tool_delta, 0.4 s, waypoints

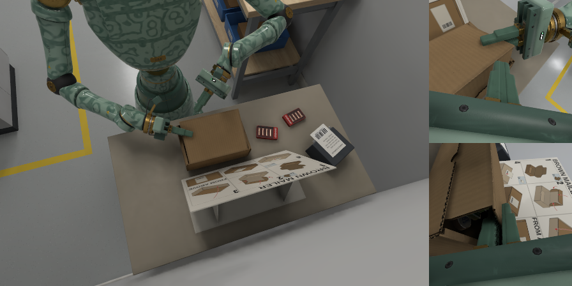R -34 839 362, 97 17 -17, 11 -94 -31, 6. L -6 796 442, -53 51 -68, -79 0 62, 0. Base. Camera 946, 6 93 37, 100 -6 0

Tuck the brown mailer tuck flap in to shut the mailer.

R500499500500500501494 L497432506497492501500 B500500500
